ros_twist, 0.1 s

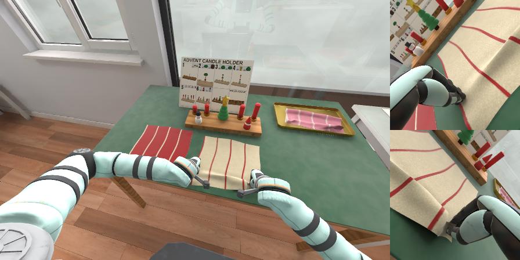R 437 -112 12, 0 1 -100, 100 1 0, 0, tips 12 37 102, 14 48 104, 4 48 104. L 438 117 12, 0 0 -100, -100 0 0, 0, tips 12 -41 104, 19 -40 105, 4 -41 105. Base. Head 15 38. Camera 153 23 587, 66 20 -72, 26 -97 -4

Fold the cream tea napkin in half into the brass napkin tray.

right_twist: {linear: {x: 0.000, y: 0.000, z: 0.000}, angular: {x: 0.00, y: 0.00, z: 0.00}}
right_gripper: {position: 0.000}
right_thumb: {thumb_x: 0.000, thumb_y: 0.000, thumb_z: 0.000}
right_index: {index_x: 0.000, index_y: 0.000, index_z: 0.000}
right_middle: {middle_x: 0.000, middle_y: 0.000, middle_z: 0.000}
left_twist: {linear: {x: 0.000, y: 0.000, z: 0.000}, angular: {x: 0.00, y: 0.00, z: 0.00}}
left_gripper: {position: 0.000}
left_thumb: {thumb_x: 0.000, thumb_y: 0.000, thumb_z: 0.000}
left_index: {index_x: 0.000, index_y: 0.000, index_z: 0.000}
left_middle: {middle_x: 0.000, middle_y: 0.000, middle_z: 0.000}
cmd_vel: {linear: {x: 0.000, y: 0.000}, angular: {z: 0.00}}
head: {pan: 0.00, tilt: 0.00}
